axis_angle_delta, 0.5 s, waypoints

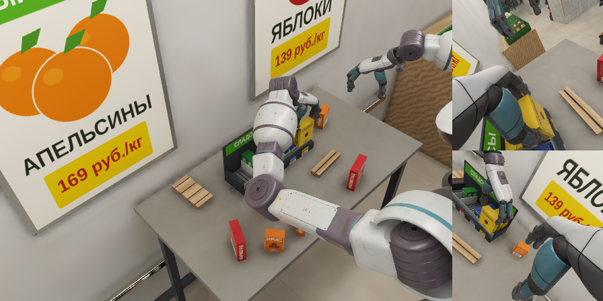R 598 -453 273, 0 0 -100, 96 29 0, 97, tips 21 -1 153, 34 117 155, 9 117 155. L 712 -238 170, 0 0 -100, 0 100 0, 77, tips 21 -8 153, 33 -106 155, 9 -106 154. Base. Camera -105 829 1338, 55 -44 -70, -66 -75 -5

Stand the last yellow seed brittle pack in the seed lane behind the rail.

right position: 0.0 -0.1 -0.1; rotation: 0.80 0.60 0.07 0.1; thumb: 0.0 0.0 0.0; index: 0.0 0.1 0.0; middle: 0.0 0.0 0.0
left position: 2.3 -0.5 -0.7; rotation: 1.00 0.02 -0.01 2.2; gripper: 6.3; thumb: 0.1 -1.6 0.0; index: -0.1 0.8 0.0; middle: 0.0 0.7 -0.1
base: 0.0 0.0 0.0
